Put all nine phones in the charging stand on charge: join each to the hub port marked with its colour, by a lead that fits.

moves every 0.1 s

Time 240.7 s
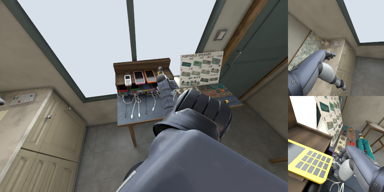C549 R556652401498594535599496515001t518535606i519557609m506545563r490543556l478542551e544627303 L382558299500600500580500439096t515512623i521394624m504394625r487393622l472396602e389556220 E447550

R499499505501502500500i505477482
R498500505500502500500
R498499506500502500500
R498500506
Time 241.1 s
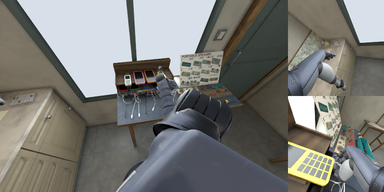C549 R555652402500593535599496512001t518535606i519557609m506545563r490543556l478542551e543627304 L382558299500600500580500439096t515512623i521394624m504394625r487393622l472396602e389556220 E447550

R498501506500501500500
hold
R498500504500501500500
hold
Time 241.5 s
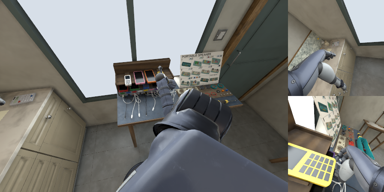C549 R555652403500594535599496510000t517535606i519557609m506545562r490543556l478542551e542627306 L382558299500600500580500439096t515512623i521394624m504394625r487393622l472396602e389556220 E447550

hold
R499501502t504519488i504481487
R499501501t501507496i501493496
R499501500t500499500i500501500
R499501499t500498500i500502500
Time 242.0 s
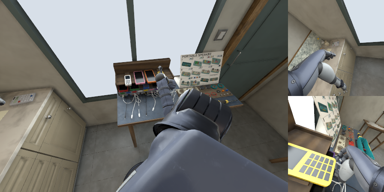C549 R555652403500593536599496510001t517535606i518558609m506545562r490543556l478542551e543627305 L382558299500600500580500439096t515512623i521394624m504394625r487393622l472396602e389556219 E447550

R499498497t500496500i500503500
R500496495t500495501i500504500
R501496491t500497500i499505499m500499505r500498504l501498503e505501494
R501497486i499503499m500499506r500499503l500499503e507503489
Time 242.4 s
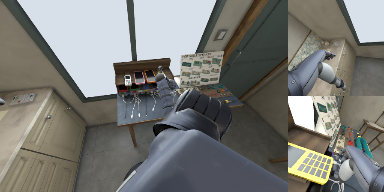C549 R555651401500593535599496510007t517531606i518561609m506545563r490543556l478542551e544627303 L382558299500600500580500439096t515512623i521394624m504394625r487393622l472396602e389556219 E447550

R500498480499498500500t501500500m500500506r500498506l500499504
R499498476499495500500m500500506r500499504l500500503
R498497475497489500500m500500505r500500504l500500503
R497497476496483499500m500499503r500500502
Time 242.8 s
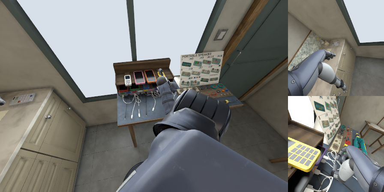C549 R555650390497594533598496519008t518531606i518564608m506544572r490541563l478540557e548630293 L382558299500600500580500439096t515512623i521394624m504394625r487393622l472396602e389556219 E447550

R495498478495478498500m500500502r500500502
R493498479494476498500r500499502l501498502e527497475
R490498480495476498500e528494478
R489498482495477497500r500500501l501500501
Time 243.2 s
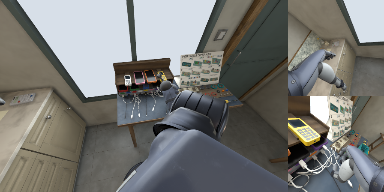C549 R552649382491596525588496548008t518531606i518564608m506543574r490540565l478539559e559629282 L382558299500600500580500439096t515512623i521394624m504394625r487393622l472396602e389556219 E447550

R488499484496479497500l501500501
R488499488497482498500
R491500491497487498500
R495499494498491498500
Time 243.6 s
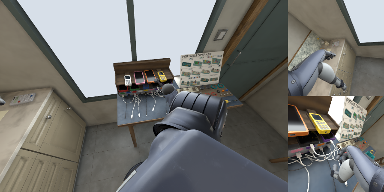C549 R547649375489598516569496572008t518531606i518564608m506543574r490540566l479539560e566626277 L382558299500600500580500439096t515512623i521394624m504394625r487393622l472396602e389556219 E447550

R497500497
R498500499500498500500
hold
hold
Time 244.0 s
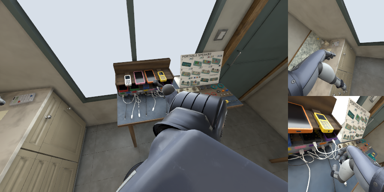C549 R546649374490598514564495576008t518531606i518564608m506543574r490540566l479539560e567626277 L382558299500600500580500439096t515512623i521394624m504394625r487393622l472396602e389556219 E447550

hold
R500498500 L500498500
R500491500e502490501 L500491500e500491500
R500483500e502481500 L500483500e500482500
R501477500e501478500 L501477499e500477500
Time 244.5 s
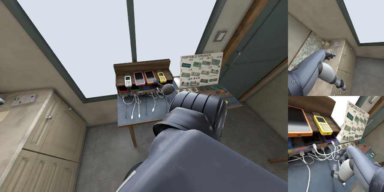C550 R546648374490598515564495576008t518531606i518564608m506543574r490540566l479539560e568625277 L382558299500600500580500439096t515512623i521394624m504394625r487393622l472396602e389556219 E447550

R501475499e500479501 L501475499e500477501
R500475499e500479501 L500475500e500477501
R500479500e500479500 L499479500e500479500
R500485501e500480498 L500485500e500483499
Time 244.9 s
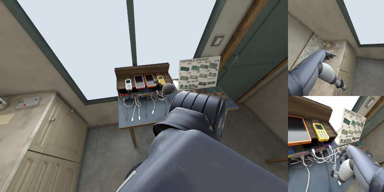C549 R546647374489598515564496576008t518531606i518564608m506543574r490540566l479539560e568625277 L382556299500600500580500439096t515512623i521394624m504394625r487393622l472396602e389555219 E447550

R500493500e500487498 L500493500e500491499
hold
hold
hold
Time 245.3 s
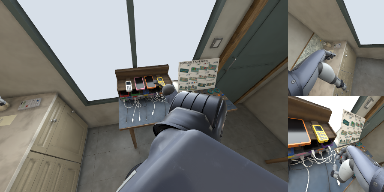C549 R546649374490598514564496576008t518531606i518564608m506543574r490540566l479539560e568625277 L382558299500600500580500439096t515512623i521394624m504394625r487393622l472396602e389556219 E447550

hold
R489500495500497500500
R476502488500493501500
R463504482501484501500
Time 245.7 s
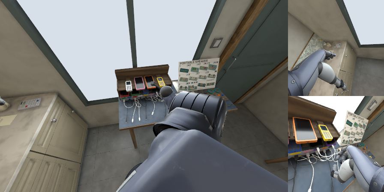C549 R540649371488598514560496580008t518531606i518564608m506543574r490540566l479539560e567626275 L382558299500600500580500439096t515512623i521394624m504394625r487393622l472396602e389556219 E447550

R455506478501475502500
R454509477501468503500e521489488
R456510478501465503500e528484496
R458512480500464503500e529482505
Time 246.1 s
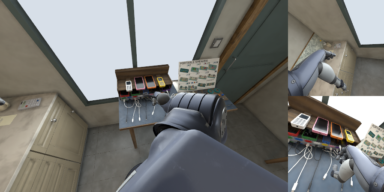C549 R518653360480598507513496599008t518531606i518564608m506543574r490540566l479539560e574622271 L382558299500600500580500439096t515512623i521394624m504394625r487393622l472396602e389556219 E447550

R459514482500464504500e528481515
R461516483499464504500
R463516483499464503500
R465517484499464503500
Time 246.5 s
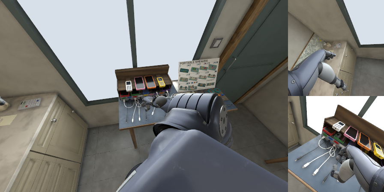C549 R501660352476597493459496591008t518531606i518564608m506543574r490540566l479539560e585613281 L382558299500600500580500439096t515512623i521394624m504394625r487393622l472396602e389556219 E447550

R467518485498463504500
R470519487498463504500
R472520489498464503500
R476521491497467502500e483470569
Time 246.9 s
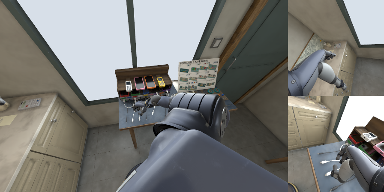C549 R487669344480595477417496556008t518531606i518564608m506543574r490540566l479539560e588601309 L382558299500600500580500439096t515512623i521394624m504394625r487393622l472396602e389556219 E447550

R481522494497469501500e474484552
R484522495498472501500
R486520496499475501500
R489517496499480501500
